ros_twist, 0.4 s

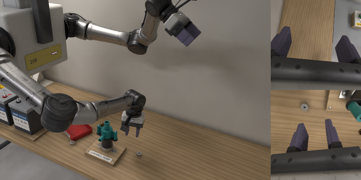R 520 50 140, -1 0 -100, -97 -26 0, 38. L 699 129 593, 82 0 -57, 0 -100 0, 94. Base. Camera 865 -691 808, -37 80 -48, 89 44 5

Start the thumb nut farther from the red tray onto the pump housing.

right_twist: {linear: {x: 0.079, y: 0.027, z: -0.171}, angular: {x: 0.00, y: 0.01, z: 0.20}}
right_gripper: {position: 0.038}
left_twist: {linear: {x: 0.000, y: 0.000, z: 0.000}, angular: {x: 0.00, y: 0.00, z: 0.00}}
left_gripper: {position: 0.094}
cmd_vel: {linear: {x: 0.000, y: 0.000}, angular: {z: 0.000}}
